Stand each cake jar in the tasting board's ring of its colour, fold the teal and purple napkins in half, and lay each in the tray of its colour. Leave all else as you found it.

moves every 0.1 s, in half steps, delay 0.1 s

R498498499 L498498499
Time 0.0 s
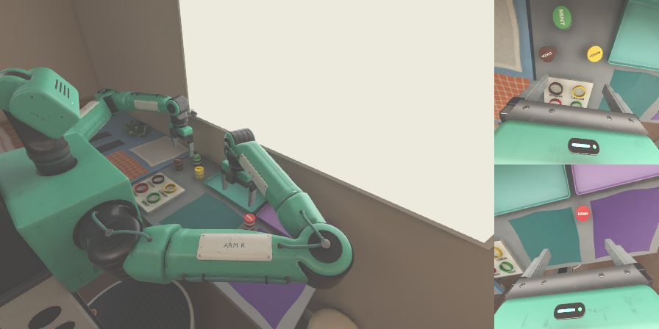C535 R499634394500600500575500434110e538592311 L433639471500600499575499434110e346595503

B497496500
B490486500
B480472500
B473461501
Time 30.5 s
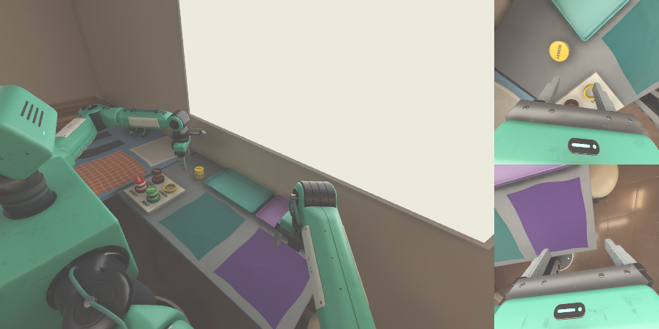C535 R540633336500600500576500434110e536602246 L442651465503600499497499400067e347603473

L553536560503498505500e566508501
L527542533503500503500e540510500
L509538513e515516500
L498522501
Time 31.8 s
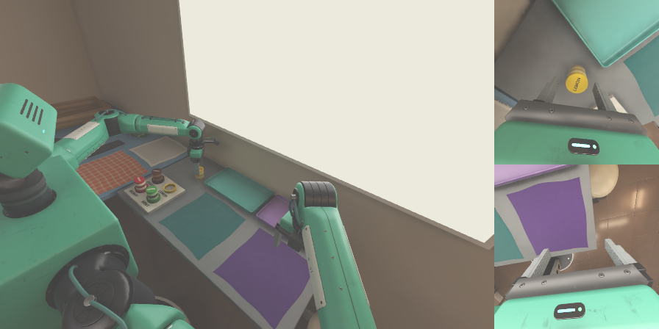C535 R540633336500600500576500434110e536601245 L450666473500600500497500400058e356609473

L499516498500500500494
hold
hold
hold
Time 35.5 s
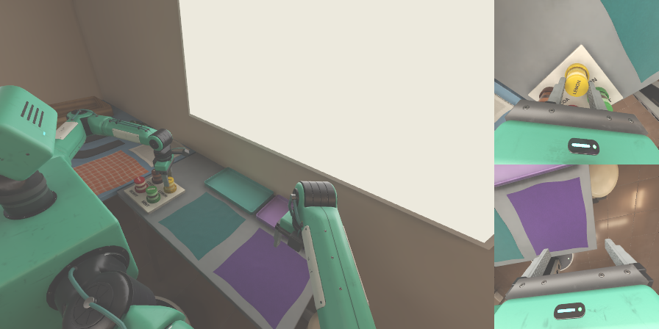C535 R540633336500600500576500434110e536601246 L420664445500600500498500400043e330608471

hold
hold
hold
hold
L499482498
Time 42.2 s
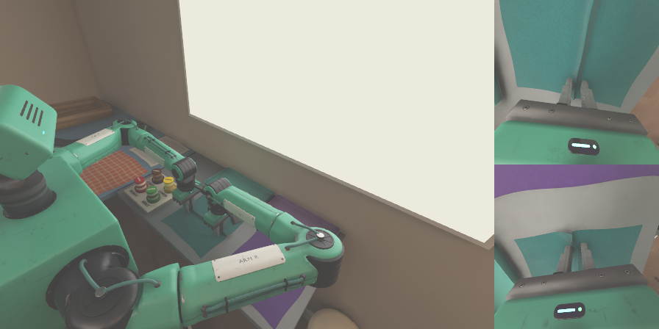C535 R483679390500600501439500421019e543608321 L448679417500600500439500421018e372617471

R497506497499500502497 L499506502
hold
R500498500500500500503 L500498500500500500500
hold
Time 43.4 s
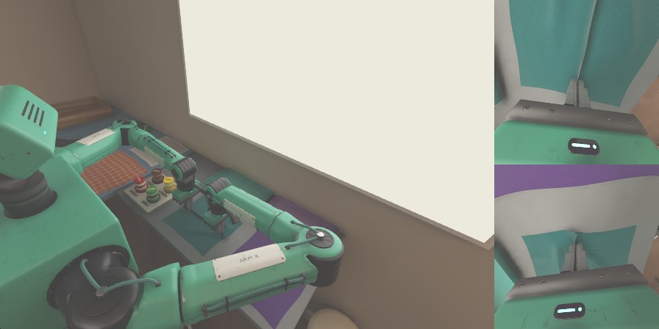C535 R483679390500600500439501421002e543608321 L448678417500600499439500421002e372617471

R500484500 L498484499
R500474500 L500474500502500499500
R501454502502498499500 L503456503
R505436506503498497500 L505438504505498497500
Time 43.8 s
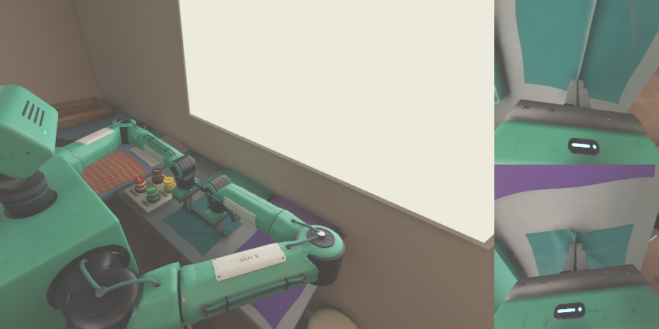C535 R484676391500600500439501421002e543606321 L448675418501600500439500421002e372616471

R507420511506498495500 L508420509506498495500
R510412514508498494500 L510412514508498494500
R514410521509500492500e494450498 L514410521510500495500e504446501
R519412527509500492500e494450498 L519412527511500493500e503444497
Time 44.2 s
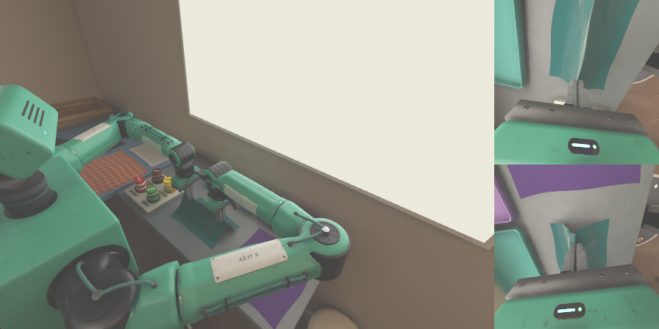C535 R485660393503600505440506420002e543598320 L450660420504600504440505420002e372607472

R521418527511500493500e495460496 L521420527511500493500
R520428525511500493500e494466498 L519428527511500493500
R514446521508500494500 L515446519508500494500
R509468513 L509466513506500495500
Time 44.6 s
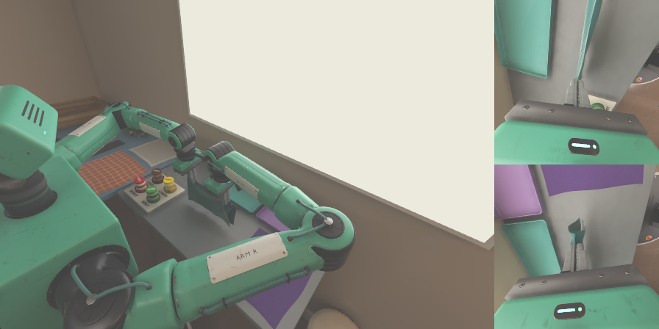C535 R490641399509599513441515421002e541588319 L454641426509599512440515421002e372595471

R505484506503500497500 L502484507
L499492502
R498496499
hold
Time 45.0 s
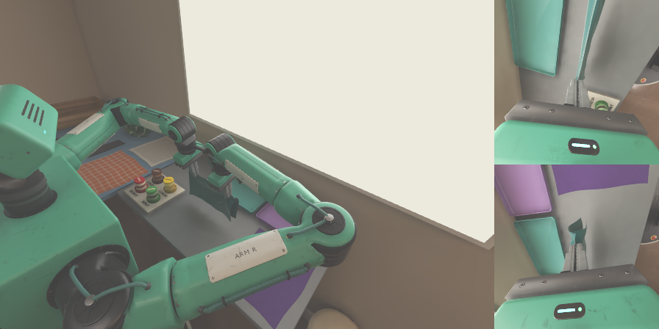C535 R491638401511598514441518421002e541587319 L455638427511598514441517421002e372594471

hold
R499500498
R505500506502500499500 L505500506502500499500
R513500519506500495500 L513500519507500496500
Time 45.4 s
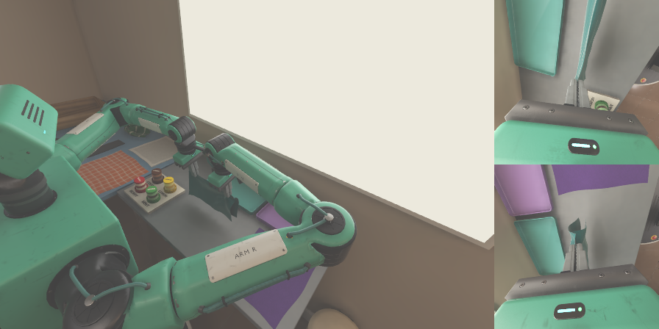C535 R491638401511598514441518421002e541587319 L455638427511598514441517421002e372594471

R528502540513500491500 L530502540514500490500
R545504564522502484500 L547502566522500484500
R557504582527502479500 L558502584527502479500
R561504589530502478500e493506523 L564502591530502476500
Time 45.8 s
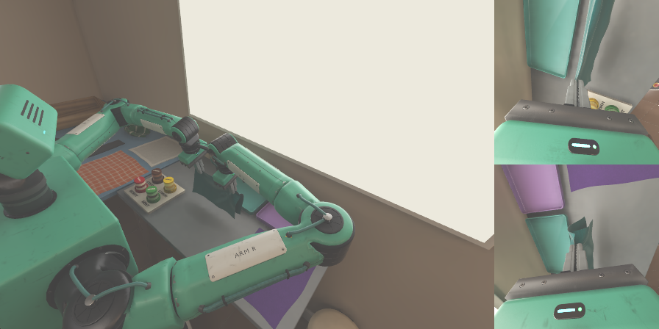C535 R498639411519595525443531424002e541588322 L463639438519595525442531424002e372595471

R563502590530502478500e493508523 L564502593530502476500
R563502590530502476500e494512525 L566500593530502476500e504508499
R563502590532502476500e494518527 L566500591532502476500e506508500
R563502590532502476500 L566500591532504476500
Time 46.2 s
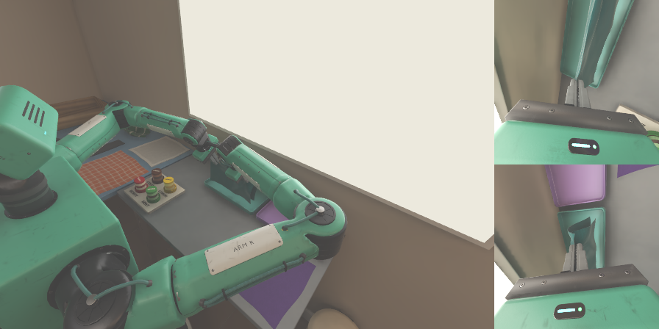C535 R512640430534583543449555434002e539590327 L477640458534583544449555434002e373596471

R562502586530502478500 L563504588530504476500
R559506583530502478500 L560506585528502477500
R545520566524502482500 L547520565522502482500
R526538537516502488500 L529538536514502488500
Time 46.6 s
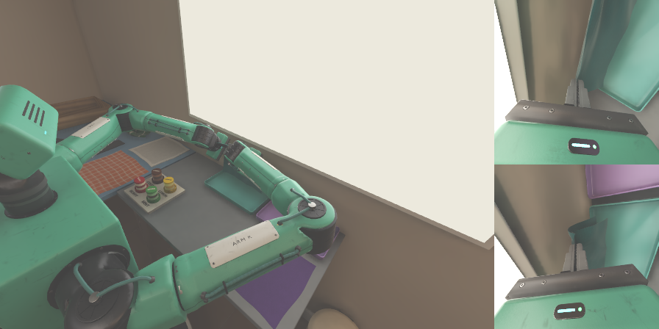C535 R524641446546569557457573447002e538594331 L489641474546568557457573447002e375601471

R504546507506502495500 L506546506506502495500e506528500
R484544483497500503500e497516510 L486542483497500503500e500516500
R472536468491498508500e504510495 L472538468491500508500e496508499
R469534459489500509500 L468536461487500509500
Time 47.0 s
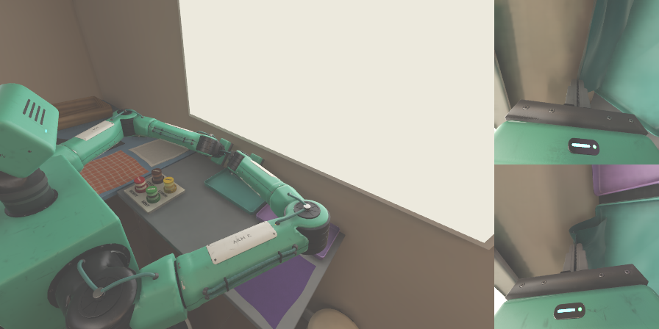C535 R525651449548565559459576450002e538600333 L491651477548565559459576450002e375606471

R469532459486500510500 L469532459486500510500
R467534459486500510500 L467534459486500510500
R468534461486500510500 L468534461486500510500
R470536462486500510500 L469538463486500510500
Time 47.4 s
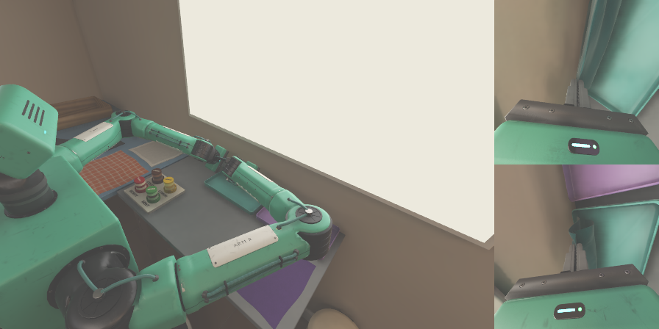C535 R519659441543573553454568443002e539602331 L484658469544573553454568443002e373608471

R473536465486500510500 L473538465488500511500
R474538469489500509500 L476538468488500511500
R477538472489500509500 L478536470489500509500
R479538473489500509500 L478536475489500509500
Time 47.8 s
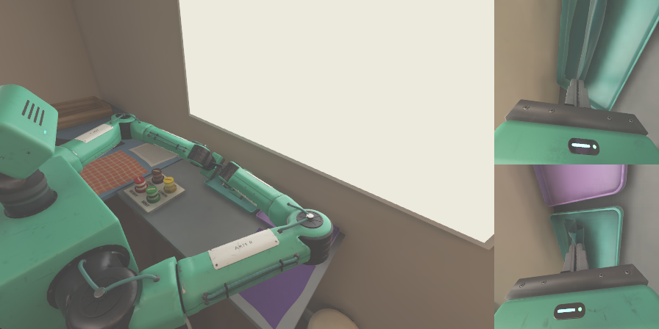C535 R514666435538580547450560438002e539604331 L480666463538580547449560438002e372611471

R482532478491500508500 L481532480491500508500
R485530481492500506500e499508504 L485530481492500506500e500508500
R490520486494500505500 L490520486494500505500
R494508494 L494508494
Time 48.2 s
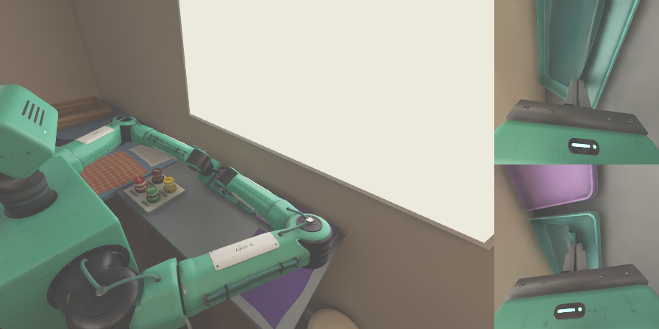C535 R510674430533585540446552434002e539607330 L476674458534585540446553434002e372613471

hold
L499498498
hold
hold
R501498498500500500513 L500498500500500500513
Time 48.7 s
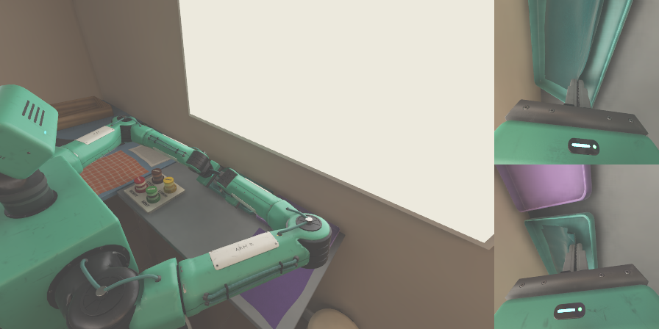C535 R509675429532586540446551434002e539607331 L475674457533586540446552434002e372613471

hold
L499498498
hold
hold
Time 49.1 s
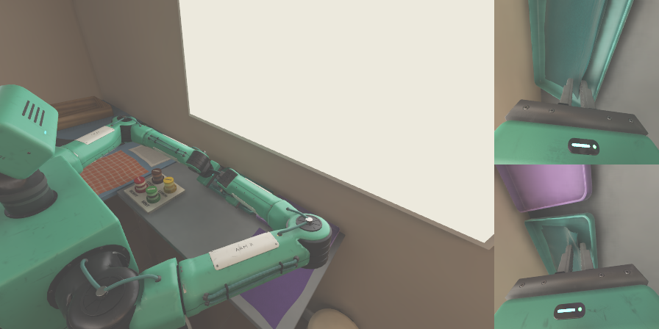C535 R509675429532586540446551433015e539607330 L475674457533586540446552434015e372613471

hold
R494484494500500500503 L494484494
R490466484500500500507 L490468484500500500507
R487446469 L488448469498500499500
R492440450497500503503 L492438452497500503504
